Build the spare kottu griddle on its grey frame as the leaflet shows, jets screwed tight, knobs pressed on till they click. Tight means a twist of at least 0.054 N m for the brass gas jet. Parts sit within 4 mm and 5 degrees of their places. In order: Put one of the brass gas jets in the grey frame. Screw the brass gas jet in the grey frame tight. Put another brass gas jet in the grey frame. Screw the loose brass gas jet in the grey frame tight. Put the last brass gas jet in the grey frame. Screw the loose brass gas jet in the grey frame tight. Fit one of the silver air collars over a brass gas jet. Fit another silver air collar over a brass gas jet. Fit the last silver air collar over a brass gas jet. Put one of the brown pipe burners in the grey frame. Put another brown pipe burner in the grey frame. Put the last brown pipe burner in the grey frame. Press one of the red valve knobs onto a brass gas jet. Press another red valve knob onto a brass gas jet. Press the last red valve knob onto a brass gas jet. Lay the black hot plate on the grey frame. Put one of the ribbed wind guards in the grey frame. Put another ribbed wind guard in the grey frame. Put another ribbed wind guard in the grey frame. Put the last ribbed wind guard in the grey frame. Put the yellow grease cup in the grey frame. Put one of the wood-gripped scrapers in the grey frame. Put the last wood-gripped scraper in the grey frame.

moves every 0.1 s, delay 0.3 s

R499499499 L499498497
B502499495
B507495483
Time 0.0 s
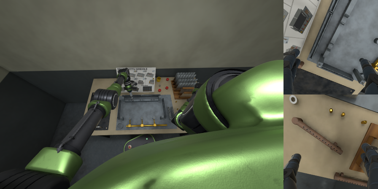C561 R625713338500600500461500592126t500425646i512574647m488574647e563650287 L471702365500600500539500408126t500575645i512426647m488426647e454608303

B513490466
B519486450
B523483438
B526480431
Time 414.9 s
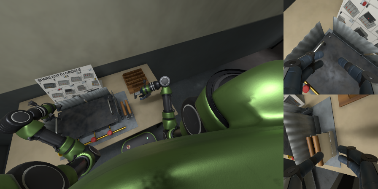C561 R499660338452588500585547524029t500476645i512523647m488523646e546653265 L361645297459590518553507585030t500524645i512477647m488477647e427651236

R560482545513520480500
R560482546512520480500
R559483546511519480500
R558484546510517482500
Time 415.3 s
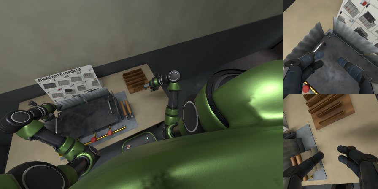C561 R519653354473593523596525510030t500476645i512523647m488523646e547653272 L361645297459590518553507585030t500524645i512477647m488477647e427651236

R555485543508515483500
R546487536506512486500
R534490527505509490500
R520494515503506494500
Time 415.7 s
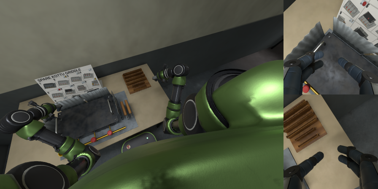C561 R539648370500593538599504491030t500476645i512523647m488523646e549652283 L361645297459590518553507585030t500524645i512477647m488477647e427651236

hold
hold
hold
hold
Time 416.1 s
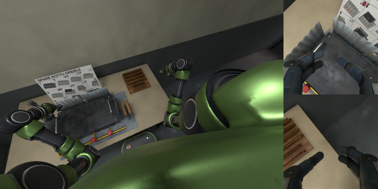C561 R551645379514590541598494480030t500476645i512523647m488523646e550651289 L361645297459590518553507585030t500524645i512477647m488477647e427651236

hold
hold
hold
hold
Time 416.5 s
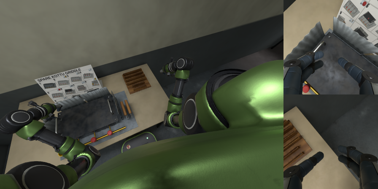C561 R551645379515590542598493480030t500476645i512523647m488523646e550651289 L361645297459590518553507585030t500524645i512477647m488477647e427651236

hold
hold
hold
hold
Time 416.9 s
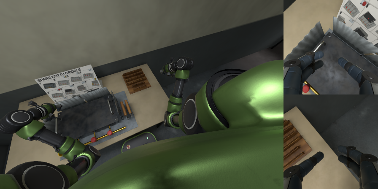C561 R551645379515590542598493480030t500476645i512523647m488523646e550651289 L361645297459590518553507585030t500524645i512477647m488477647e427651236

hold
hold
hold
hold
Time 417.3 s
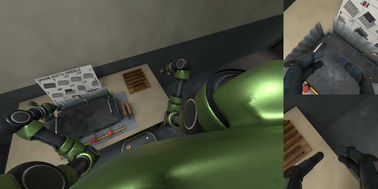C561 R551645379515590542598493480030t500476645i512523647m488523646e550651289 L361645297459590518553507585030t500524645i512477647m488477647e427651236

done
